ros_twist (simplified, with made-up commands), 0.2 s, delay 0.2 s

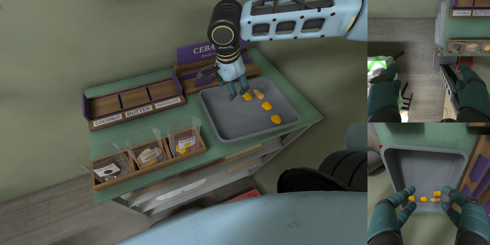R 432 -300 1017, 0 -31 -95, 100 2 -1, 50, tips 19 -33 131, 19 33 131, -19 33 131, -19 -34 131. L 329 320 1221, 0 0 -100, 0 -100 0, 112, tips 19 66 131, 19 -66 131, -19 -66 131, -19 66 131. Base. Head -20 57. Camera 118 -23 1416, 51 -18 -84, -34 -94 0

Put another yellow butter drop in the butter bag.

right_twist: {linear: {x: 0.045, y: -0.185, z: -0.103}, angular: {x: -0.05, y: -0.02, z: 0.04}}
right_gripper: {position: 0.050}
right_thumb: {thumb_x: 0.000, thumb_y: 0.000, thumb_z: 0.000}
right_index: {index_x: 0.000, index_y: 0.000, index_z: 0.000}
right_middle: {middle_x: 0.000, middle_y: 0.000, middle_z: 0.000}
right_ring: {ring_x: 0.000, ring_y: 0.000, ring_z: 0.000}
left_twist: {linear: {x: 0.000, y: 0.000, z: 0.000}, angular: {x: 0.00, y: 0.00, z: 0.00}}
left_gripper: {position: 0.112}
left_thumb: {thumb_x: 0.000, thumb_y: 0.000, thumb_z: 0.000}
left_index: {index_x: 0.000, index_y: 0.000, index_z: 0.000}
left_middle: {middle_x: 0.000, middle_y: 0.000, middle_z: 0.000}
left_ring: {ring_x: 0.000, ring_y: 0.000, ring_z: 0.000}
cmd_vel: {linear: {x: 0.000, y: 0.000}, angular: {z: 0.00}}
head: {pan: 0.00, tilt: 0.00}
